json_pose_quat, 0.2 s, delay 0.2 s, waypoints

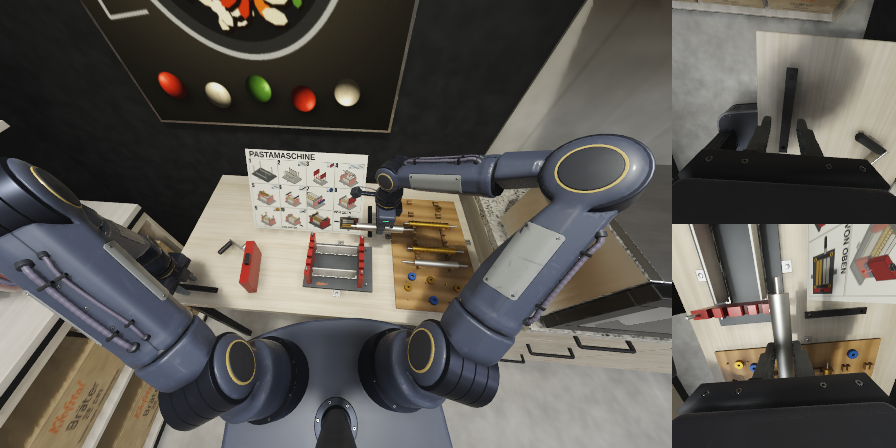R 438 -167 1005, 0 0 -100, 99 -14 0, 24. L 323 451 896, 0 0 -100, 99 -16 0, 36. Base. Head -3 55. Camera 45 -4 1596, 57 -3 -82, -6 -100 0
{"right": {"position": [0.438, -0.167, 1.005], "rotation": [0.001, 0.756, 0.654, -0.001], "gripper": 0.024}, "left": {"position": [0.323, 0.451, 0.896], "rotation": [0.001, -0.761, -0.649, 0.002], "gripper": 0.036}, "base": [0.000, 0.000, 0.000], "head": [-0.060, 0.959]}

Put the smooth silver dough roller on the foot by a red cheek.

{"right": {"position": [0.433, -0.114, 1.009], "rotation": [-0.002, 0.757, 0.654, -0.001], "gripper": 0.000}, "head": [-0.058, 0.958]}
